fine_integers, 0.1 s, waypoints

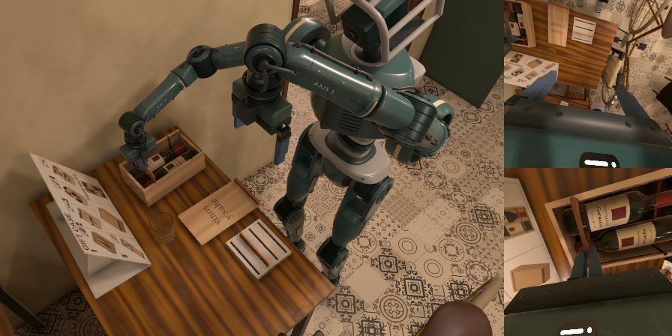R 536 -427 880, 0 0 -100, -100 -6 0, 5. L 475 78 1420, 0 0 -100, 0 100 0, 110. Base. Camera 848 471 2025, -41 -45 -79, -77 64 4
53600,-42676,87961,22827,-21551,67,524,47523,7834,142024,2,-31415,4,11000,0,0,0

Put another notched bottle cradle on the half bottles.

53596,-42691,86996,23011,-21548,110,5,47496,7825,142037,5,-31418,6,11000,18,34,7
